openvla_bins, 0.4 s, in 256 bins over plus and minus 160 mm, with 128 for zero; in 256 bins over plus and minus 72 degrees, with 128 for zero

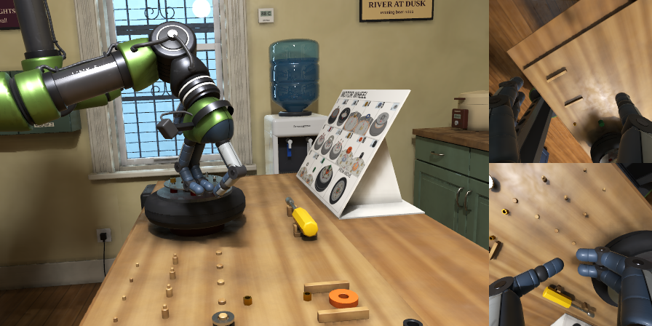R -52 52 645, 3 98 19, -74 -10 66, 16, tips 0 -17 129, 12 16 130, -12 16 131. L -133 -91 1156, 4 98 19, 87 5 -49, 126, tips 0 75 145, 12 -74 147, -12 -74 146. Base. Camera 284, -4 -98 -18

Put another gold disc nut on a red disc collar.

156 162 67 128 136 130 32 128 128 128 128 128 128 128 128 128 128 128 128 128 128 128 255 128 128 128 128 128 128 128 128 128 128 128 128
